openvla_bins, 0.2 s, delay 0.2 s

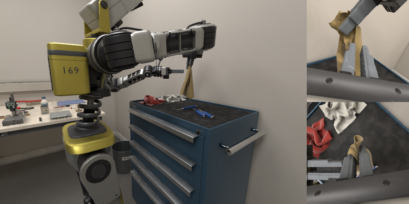R 222 -219 908, -3 73 69, 100 0 4, 7. L 174 -188 891, 99 3 -13, -13 20 -97, 11. Base. Camera 614, 0 -98 -20

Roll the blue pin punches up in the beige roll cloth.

129 138 132 128 128 128 10 124 134 130 130 125 144 23 128 128 128
